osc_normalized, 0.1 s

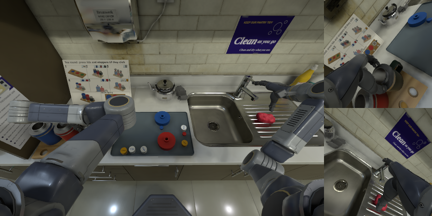R 540 -484 223, 21 0 -98, 98 1 21, 96, tips -12 -11 117, 26 138 102, 4 140 113, -16 134 108, -36 121 88. L 460 382 143, 1 1 -100, -94 34 0, 69, tips 15 -5 124, 24 -88 125, 6 -89 125, -10 -40 64, -21 -40 59. Base. Head 0 49. Camera 112 -1 649, 66 0 -75, 0 -100 0

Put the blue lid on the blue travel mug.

[0.000, 0.000, 0.000, 0.000, 0.000, 0.000, -1.00, 0.000, 0.000, 0.000, 0.000, 0.000, 0.000, 0.000, 0.000, 0.000, 0.000, 0.000, 0.000, 0.000, 0.000, 0.000, 0.000, -0.004, 0.023, 0.000, 0.000, 0.000, -0.43, 0.000, 0.000, 0.000, 0.000, 0.000, 0.000, 0.000, 0.000, 0.000, 0.000, 0.000, 0.000, 0.000, 0.000, 0.000, 0.000, 0.000, 0.000, 0.000, 0.000]
